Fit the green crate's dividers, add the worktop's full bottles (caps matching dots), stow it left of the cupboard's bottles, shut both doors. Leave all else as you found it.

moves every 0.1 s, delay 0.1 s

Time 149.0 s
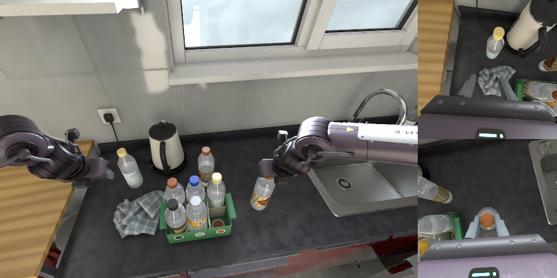C544 R553638347499591541600499504031e612542284 L415627336493591542599500516052e372548252 E500544

hold
hold
hold
hold
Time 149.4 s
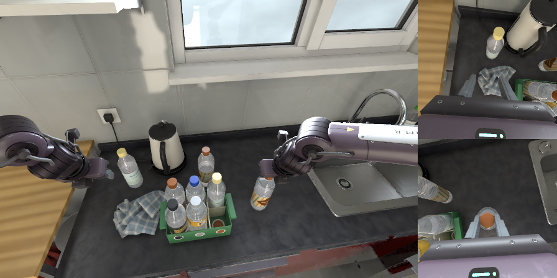C544 R553638347499591541600500504031e612542284 L415627336493591542599500516052e372548252 E500544

hold
R501498499
hold
hold
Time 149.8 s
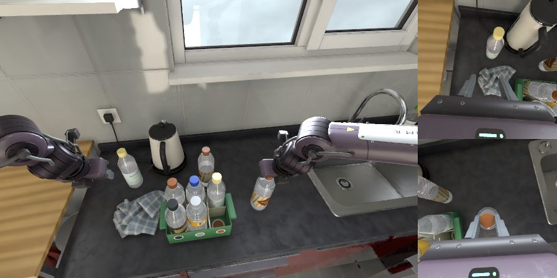C544 R553638347499591541600500504031e612542284 L415627336493591542599500516052e372548252 E500544

R499485496500499500500
R496471493500498500500e502487494
R488461484501494500500e503483491
R481457474500489500500e503482489
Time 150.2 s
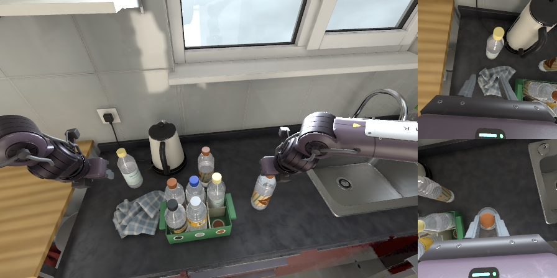C544 R551630345497591541600500507031e613538280 L415627336493591542599500516052e372548251 E500544

R477455471500488500500e501482490
R475458473500488500500e498483494
R468465475500487500500e492483501
R461473477500487500500e484482509
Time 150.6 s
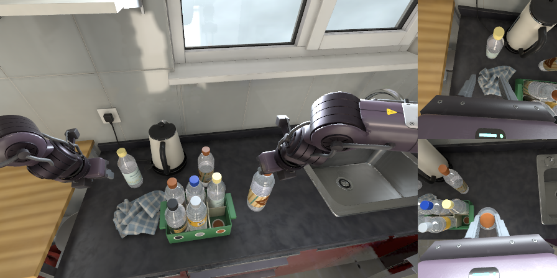C544 R541613334490591540597500525031e613530278 L415627336493591542599500516052e372548252 E500544

R454485479500488500500e476484518
R450493483500489500500e469486524
R454498488500491501500e466491524
R462498492500494501500e470493520
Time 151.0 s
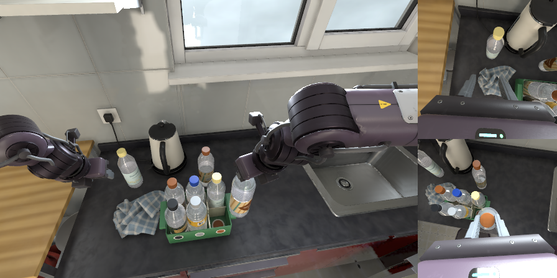C544 R520607325484591537591499542031e600523287 L415627336493591542599500516052e373548252 E500544

R474498495500496501500e477495513
R485498497
R495498498501499500500
hold
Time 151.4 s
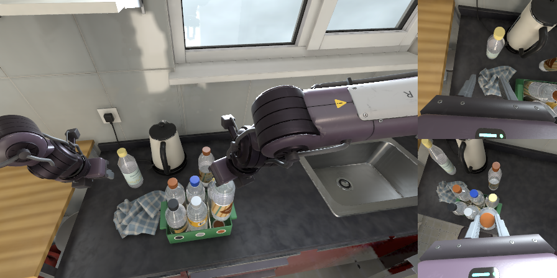C544 R510607324481591536588500547031e593522291 L416627336493591542599500516052e373548252 E500544

hold
hold
R501506499500500501500
R501514499
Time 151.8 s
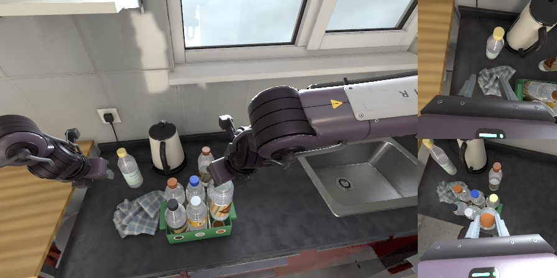C544 R510608324481591537588499547031e593523291 L415627336493591542599500516052e373548252 E500544

R502516499
R501514499
R501514498
R501514498
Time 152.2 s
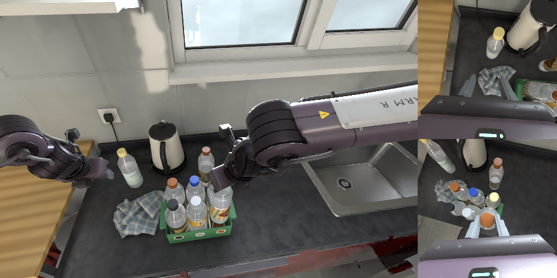C544 R510616324481591536588500547031e592527294 L415627336493591542599500516052e373548252 E500544

R501515498
R501517498
R501520499e497509506
R501522499e494512507
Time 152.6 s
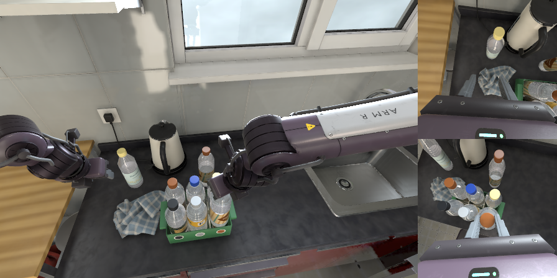C544 R510624324481591536588500547031e590531297 L415627336493591542599500516052e373548252 E500544

R502523498e496514507
R501522498e497514506
R501516498e498510504
R501510498e498507503
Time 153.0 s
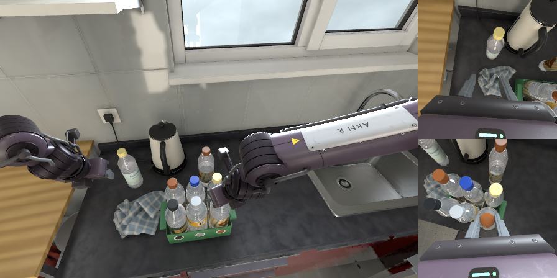C544 R510635324481591536588500547031e589537299 L415627336493591542599500516052e373548252 E500544

R501503498e498505502
Re500502500
hold
hold
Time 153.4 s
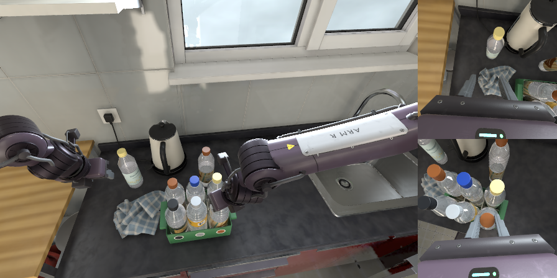C544 R510637324481591537588500547031e589538300 L415627336493591542599500516052e373548252 E500544

R501501499500500500521
hold
hold
hold
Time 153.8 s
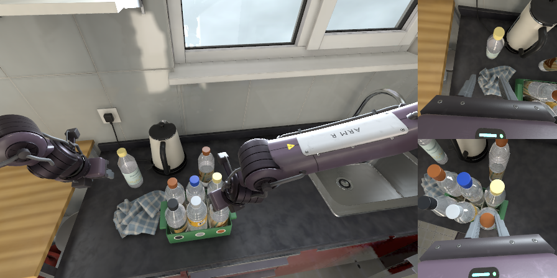C544 R510637324481591537588500547037e589538300 L415627337493591542599500516052e373548252 E500544

hold
hold
R501496499
R502482499
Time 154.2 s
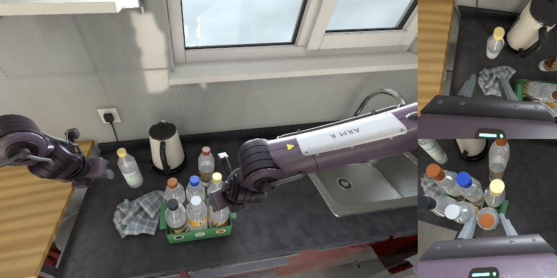C544 R510637324481591536588500547052e589538300 L415627336493591542599500516052e373548252 E500544

R505470500500501501500
R522474506500505501500e520486484
R541484514500510500500
R551493517500512500500
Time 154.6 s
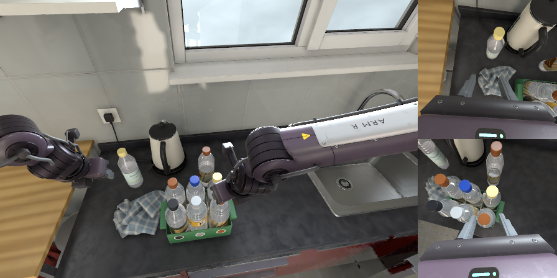C544 R516627327482591538591500542052e598532293 L416627336494591542599499516052e373548252 E500544

R554499518500513500500
R553500519500513500500
R551499518501512500500e526505475
R546499515501511500500
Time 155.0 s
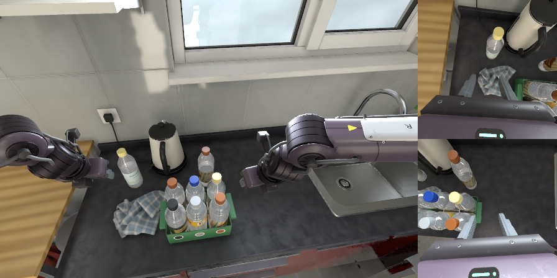C544 R539627335489591540597501523052e612535281 L415627336493591542599500516052e372548252 E500544

R538499512500509500500
R527500509500507499500
R517500505500504499500
R508500501500502500500
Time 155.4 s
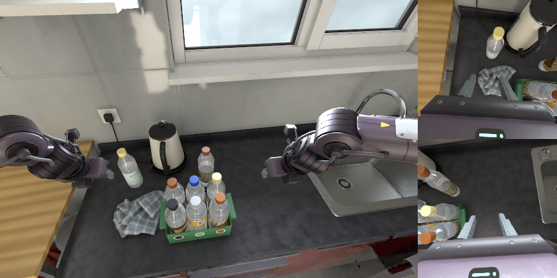C544 R554627341495591542599500511052e617538275 L415627337493591542599500516052e372548252 E500544

hold
R500499499
hold
hold
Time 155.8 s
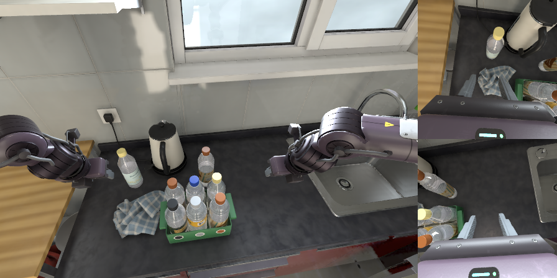C544 R555627341495591542599501510052e618538275 L415627336493591542599500516052e372548252 E500544

hold
B497497505
B488489519
B477478535
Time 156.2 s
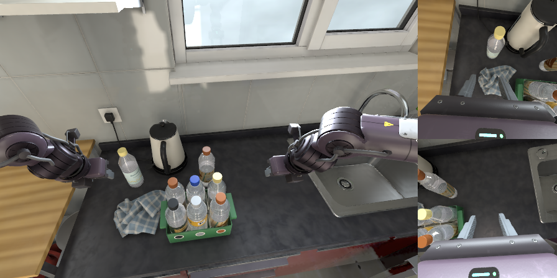C544 R555627340495591541599500510052e619538273 L416627336494591541599499516052e373548250 E500544

B471472545
B472473543
B480481530
B492492512
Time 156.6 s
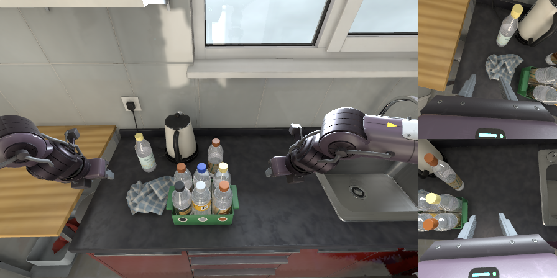C544 R555626341495590542599501510052e617538276 L415626337493590543599500516052e371549257 E500544

hold
hold
hold
hold
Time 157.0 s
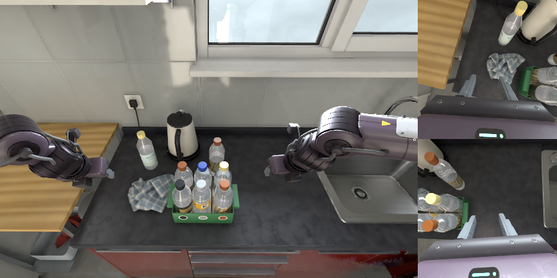C544 R555627341495591541599501510052e618538274 L415628337493591541599500517052e373548251 E500544

hold
hold
hold
hold
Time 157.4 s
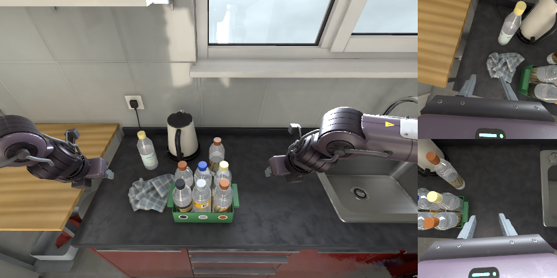C544 R555627341495591542599501510052e617538276 L415627337493590542599500517052e372548253 E500544

hold
R491505495502502505496 L512502499502498495497
R484511491504504510492 L526504498505497490500
R481517490505506513500 L534506499507496487500
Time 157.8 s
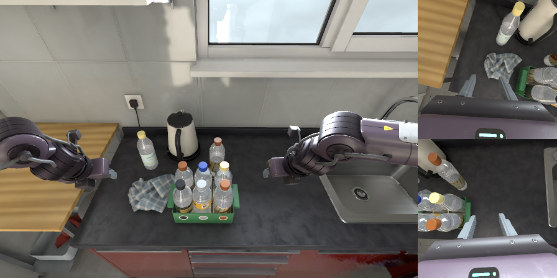C544 R551629339490589544599508507051e619541274 L421628337499589545598492519052e373549252 E500544

R480520491505507515500 L539507501508495485500
R483518493505506515500 L539509501508495484500
R488514495506506516500e513524483 L537510501508496484495
R492512496506507516500e514526478 L533512499508496484500
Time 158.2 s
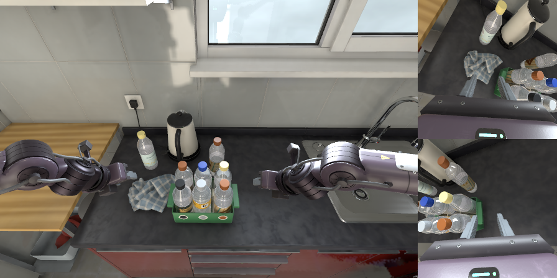C544 R544638337475581553595530498044e624550269 L438633338515582555591467524044e372552252 E500544

R494511496506507516500e511523479 L528514497508495484500e498513495
R494511496506506516500e508520482 L521515496508495484500e498516490
R495512497506506516500e505518485 L514514496508495484500
R496512498506507516500e502518490 L510514497509495484500
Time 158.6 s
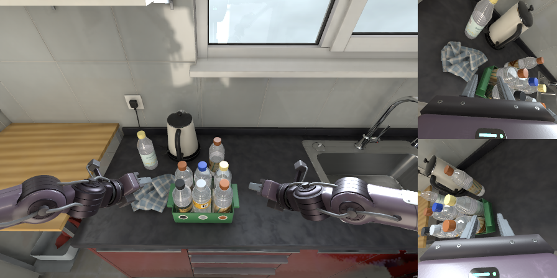C544 R541643336463569562585553492044e627559261 L447639337529569566578443525044e371558249 E500544

R496513498506507516500e501518494 L509516496509495484500
R497513497506507516500e498518499 L508517495508495484500e502517504
R497512497506507515500e497520501 L506518495508495484500
R497512497506507515500 L505519494508495484500
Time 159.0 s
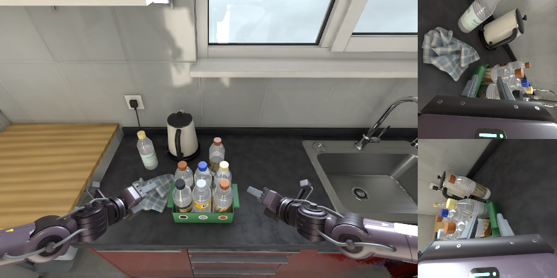C544 R539649335456554572569572489044e627567259 L451647335538552576560423523044e372564251 E500544

R498513497506507516500 L505517494509495484500e509527515
R498513497506507516500 L505518494509495484500
R498512497505507515500 L505518494508495484500
R498512497505507515500 L505517494508495485500
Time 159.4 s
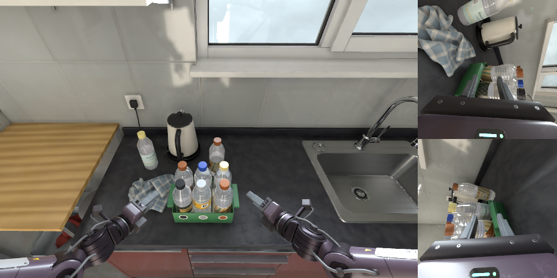C544 R538655334453539579551585488044e624575262 L453654334542535584540410517044e375574256 E500544

R498512497506507516500 L505517494508495485500
R498512496506507516500 L505517494508495484500
R499512496506507515500 L505516494508495484500
R499512496506507515500 L504514494507495486500e523539493
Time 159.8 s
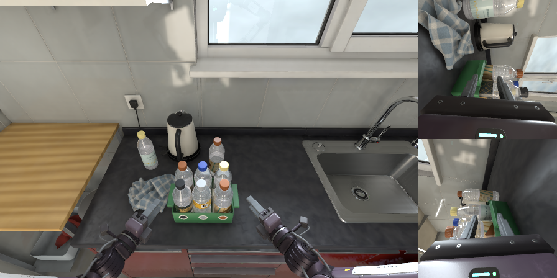C544 R537661333455518587525597493044e615592265 L456663331542511590513401506044e386594261 E500544

R499512496505507515500 L503512495506495489500e519533487
R499511497505506513500e480532488 L502509495504497493500e515523488
R499509497504505511500e484528483 L501504497502498495500e509513492
R500506497503504508500e488519487 L500502499
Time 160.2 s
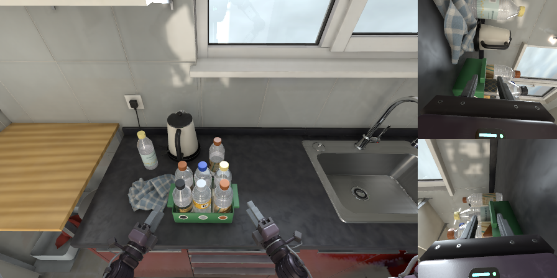C544 R537666332461503592504600498044e607605260 L457667329538500593500400500044e393605256 E500544

R500504498502503504500e492511492
L500499500501500500500
R500500499500500501500 L501499499
hold
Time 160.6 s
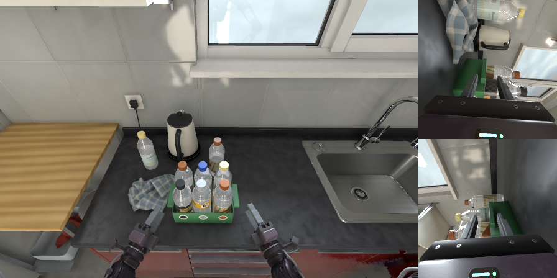C544 R537667331463500593499600500044e605609258 L457668329538499593499400499044e394606256 E500544

hold
hold
Le497502490
Le495504480
L500500499e496504477
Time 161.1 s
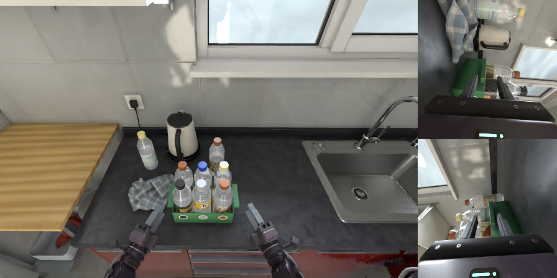C544 R537667331463500593499600500044e605608258 L457667329537499593499400499044e392607251 E500544

Le498504477
Le499504477
Le500504477
Le502504477
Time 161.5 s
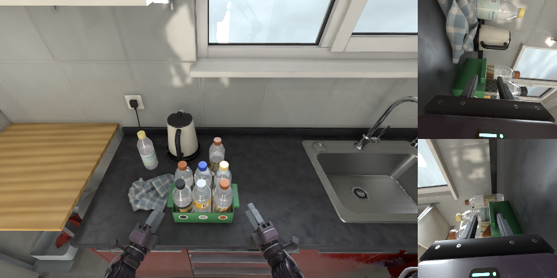C544 R537667331463500593499600500044e605608258 L457667330537499593499400499044e392609241 E500544

Le503504477
Le504505476
Le506505476
Le507505477
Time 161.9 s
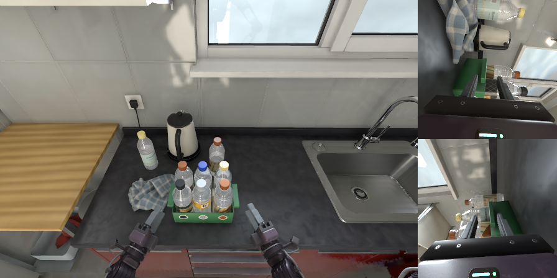C544 R537667331463500593499600500044e605608258 L457667330537499593499400499044e394611230 E500544

Le509505477
Le511505477
Le512505478
Le514506478
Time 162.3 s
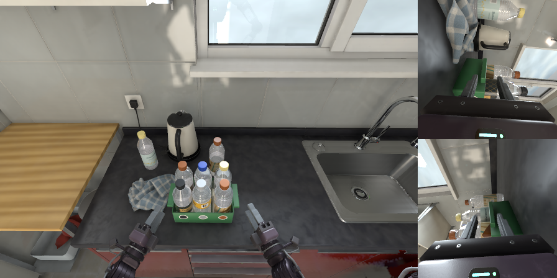C544 R537667331463500593499600500044e605608258 L457668330537499593499400499044e399614220 E500544

Le516506479
Le517506480
Le519506481
Le521506482
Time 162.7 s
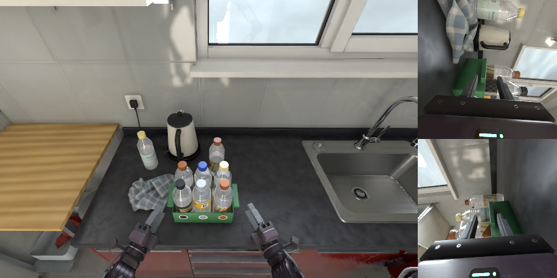C544 R537667331463500593499600500044e605608259 L457668330537499593499400499044e405616213 E500544

Le522506484
Le518505489
hold
hold
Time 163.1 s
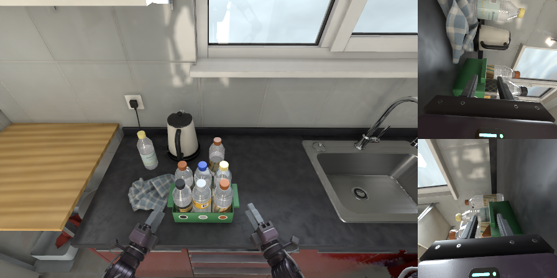C544 R537667332463500593499600500044e605608259 L457667330537499593500400499044e414619206 E500544

hold
hold
Re502503487 L500499499
Re504506476
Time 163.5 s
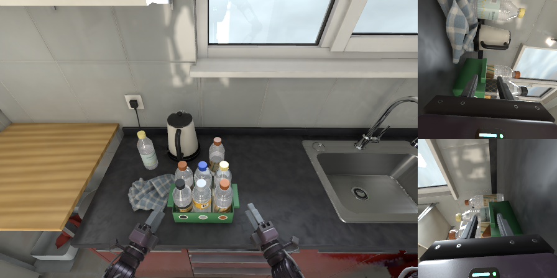C544 R537667332463500593499600500044e605609256 L457668330537499593499400499044e414618206 E500544

Re503506475
Re502505476
Re500505476
Re499506476
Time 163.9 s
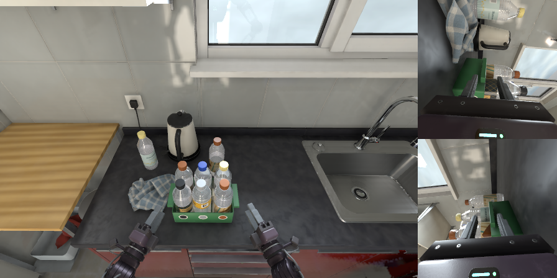C544 R537667332463500593499600500044e606612245 L457667330537499593499400499044e414618206 E500544

Re497506475
Re496506475
Re494505476
Re492505476
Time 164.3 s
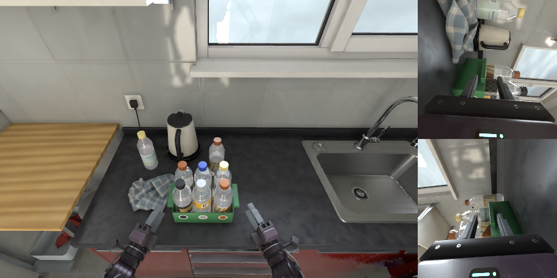C544 R537667332463500593499600500044e604614234 L457667330537499593499400499044e414618206 E500544

Re491506476
Re490506476
Re488505477
Re485505477
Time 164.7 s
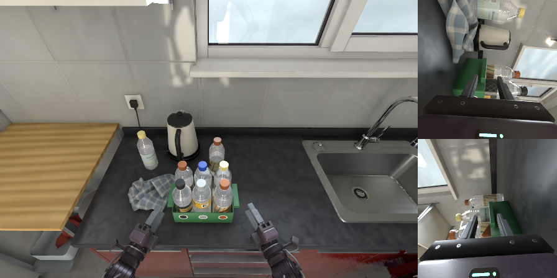C544 R537667332463500593499600500044e600616223 L457667330537499593499400499044e414618206 E500544

R501500499e484506478
Re482506479
Re480505480
Re478505481
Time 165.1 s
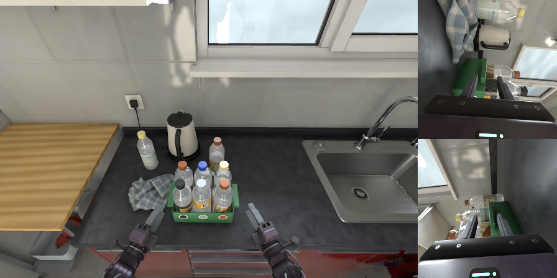C544 R537667332463500593499600500044e592619214 L457667330537499593499400499044e414618206 E500544

Re477505483
Re480504487
hold
hold
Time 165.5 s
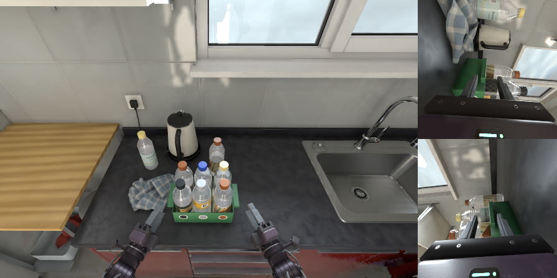C544 R537667332463500593499600500044e584621208 L457668330537499593499400499044e414619207 E500544

hold
R493503501500508499496 L505503503499493500496
R486506503500515499492 L510505507499486500492
R484506506500515500500 L510505510500486501500
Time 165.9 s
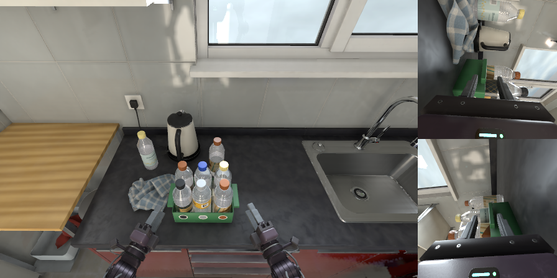C544 R535668332470500595500600500044e576623207 L458669331530500595499400500044e421621206 E500544

R486504511500512500489 L509504514500488501488
R488502517500509500500 L507502520500491500500
R491501522500506500496 L506501523500494500496
R493500524500505500500 L505501524500495500500
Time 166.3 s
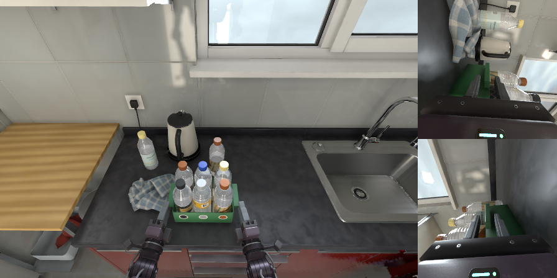C544 R529670339487500599500600500028e563627212 L462670339515500599500400500028e432626211 E500544

R494499522500505500500 L505499522500496500500
R496499513 L503499513
L501499503500499500500
L500499498
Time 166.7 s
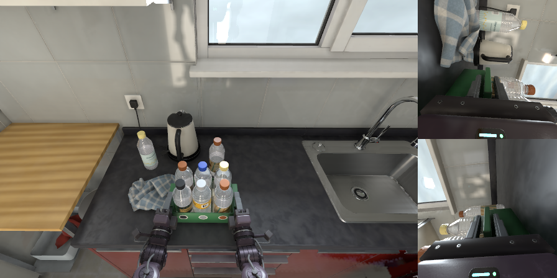C544 R527670346492500600500600500028e559629217 L463670346510500600500400500028e436628215 E500544

R500499498500500500472 L500499497500500500472
hold
hold
hold
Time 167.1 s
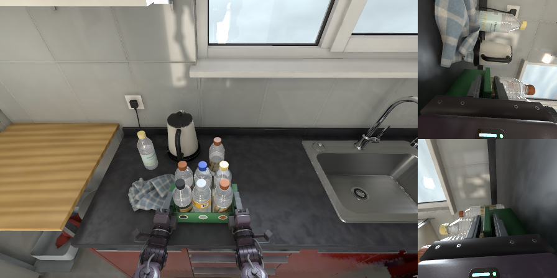C544 R527670346492500600500600500017e559629217 L463670346510500600500400500027e436628216 E500544

hold
hold
hold
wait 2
R501490499 L500490499
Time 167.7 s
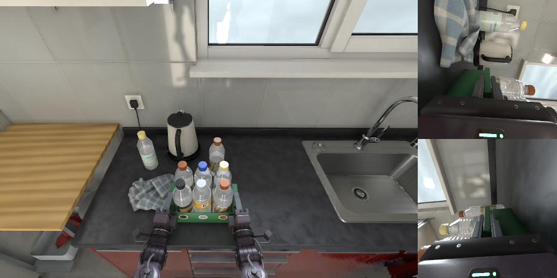C544 R527670347492500600500600500014e558629217 L463670347510500600500400500014e436628216 E500544

R501479497501500500500 L500480498
R500467493 L500468494502500500500e496495486
R499457487505500500500 L499457488e496493483
R498453479506500500500 L498452479
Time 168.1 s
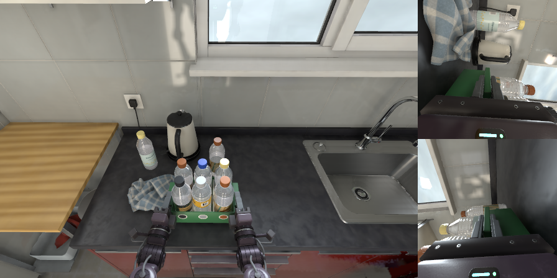C544 R527661342492503600501600497014e561626208 L463661342510502599500400503014e434625206 E500544

R498454473 L497454473505500500500
R498456472505500500500e505488475 L497456471505500500500
R498459472e505487475 L497459472
R498459473e507486477 L498459473
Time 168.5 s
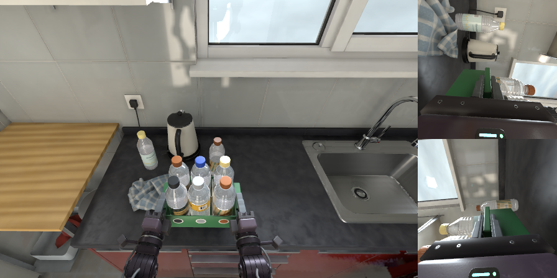C544 R525646330492501600501600499014e565620196 L462646331510501600500400501014e429618194 E500544

R498459474e507485478 L498459473504499500500
R498462476e507486481 L498462475
R499468479e505488485 L498467479
R499476486504500501500e503491491 L499475485
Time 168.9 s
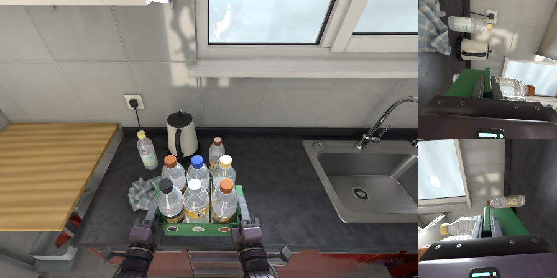C544 R524633320492501600501600499014e568613187 L461633320509501600500400501014e424609184 E500544

R500482492 L499482492
R500487497 L500488497
hold
hold
